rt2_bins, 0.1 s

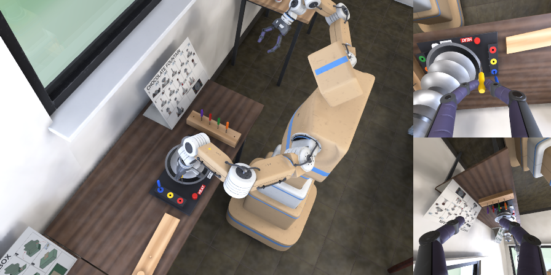R 400 -301 376, 32 55 -77, -86 50 0, 65, tips 0 -41 146, 0 40 147. L 431 467 264, 17 -3 -99, 10 100 -2, 7, tips 0 11 146, 0 -13 147. Base. Camera 104 993 1647, 20 -46 -87, -88 -48 5

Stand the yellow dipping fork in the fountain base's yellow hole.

0 128 128 128 128 128 128 122 128 128 128 128 128 128 135 137 116 128 128 131 255 128 128 128 128 128 128 128 128 128
